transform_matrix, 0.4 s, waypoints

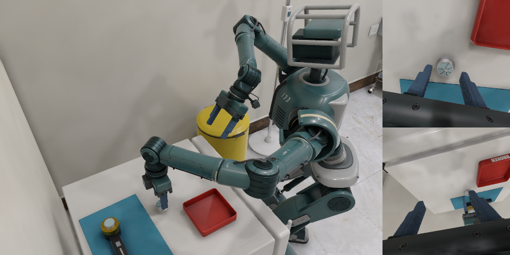R 348 199 169, 45 37 -81, -64 77 0, 80. L 497 435 51, 0 1 -100, -59 81 1, 52. Base. Camera 242 1095 892, 17 -76 -62, -98 -19 -3
right matrix: -0.626 -0.638 0.448 0.348 -0.521 0.770 0.368 0.199 -0.580 -0.003 -0.815 0.169; gripper: 0.080
left matrix: -0.809 -0.588 -0.002 0.497 -0.588 0.809 0.006 0.435 -0.002 0.006 -1.000 0.051; gripper: 0.052
base: 0.000 0.000 0.000

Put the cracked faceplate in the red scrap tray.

right matrix: -0.627 -0.637 0.449 0.348 -0.521 0.771 0.367 0.200 -0.580 -0.004 -0.815 0.169
left matrix: -0.809 -0.588 -0.003 0.499 -0.588 0.809 0.006 0.435 -0.001 0.006 -1.000 0.025
